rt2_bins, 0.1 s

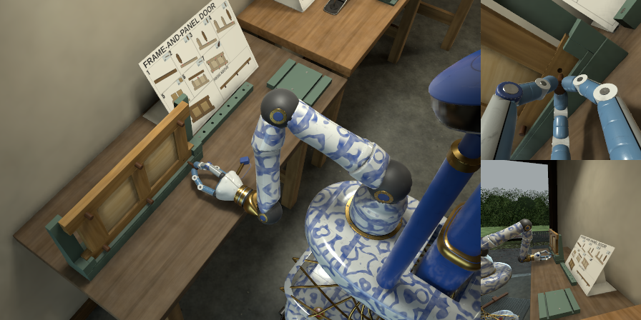R 559 172 63, 100 6 2, 2 0 -100, 7, tips 0 -13 146, 9 5 146, -11 6 146. Base. Camera -23 717 1242, 35 -45 -82, -79 -62 0

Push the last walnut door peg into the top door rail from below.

0 131 128 128 127 127 129 235 128 128 128 128 128 128 128 128 128 128 128 128
